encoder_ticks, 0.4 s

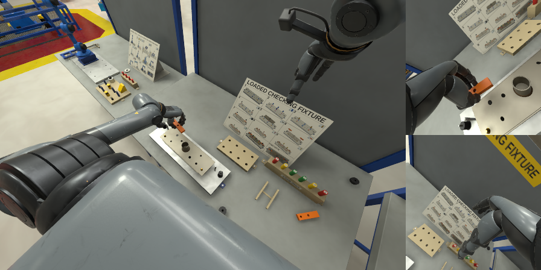R joints 92 50 -57 104 -110 95 -110, 505 11 487, 0 0 -100, 100 0 0, 96, tips 17 -13 122, 29 106 123, 6 107 125, -18 107 121. L joints -31 57 4 124 52 -46 0, 414 397 137, 0 -1 -100, -96 28 0, 18, tips 17 -30 123, 25 -64 124, 6 -64 124, -13 -42 56. Torso joints 836. Base. Camera 109 39 728, 46 31 -83, 56 -83 0
3099,2615,1400,3231,797,3130,800,96,17,-13,122,29,106,123,6,107,125,-18,107,121,1698,2694,2090,3453,2638,1526,2053,18,17,-30,123,25,-64,124,6,-64,124,-13,-42,56,836,0,0,2048

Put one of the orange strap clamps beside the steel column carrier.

3098,2617,1400,3232,797,3130,800,96,17,-13,122,29,106,124,6,107,125,-18,107,121,1684,2703,2141,3342,2719,1570,1992,4,20,-57,112,24,-49,119,6,-50,118,-13,-42,57,836,0,0,2048
